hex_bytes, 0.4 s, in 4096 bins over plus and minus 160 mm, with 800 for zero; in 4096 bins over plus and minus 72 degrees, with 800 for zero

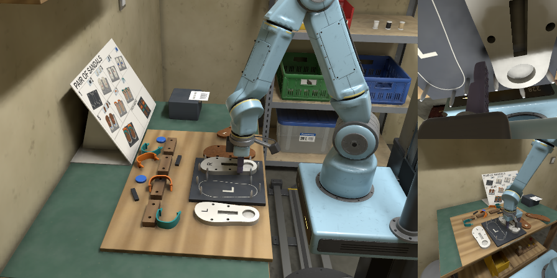R 100 665 946, -1 100 0, 8 0 100, 70. Camera 718, 1 52 86, 100 -2 0

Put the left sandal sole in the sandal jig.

7AD4DF6718008008000E0
